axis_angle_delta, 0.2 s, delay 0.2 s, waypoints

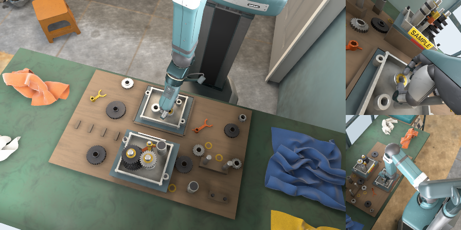R 517 -54 51, 0 0 -100, 99 -15 0, 13, tips 17 27 107, 18 65 108, 6 44 67. Base. Camera 864 81 858, -38 -13 -92, -38 93 3

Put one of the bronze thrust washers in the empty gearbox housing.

position: 0.0 0.0 0.0; rotation: 0.06 -0.24 0.97 0.9; gripper: 1.0; thumb: 0.0 0.1 -0.1; index: 0.0 -0.2 0.0; middle: 0.0 0.0 0.0
base: 0.0 0.0 0.0
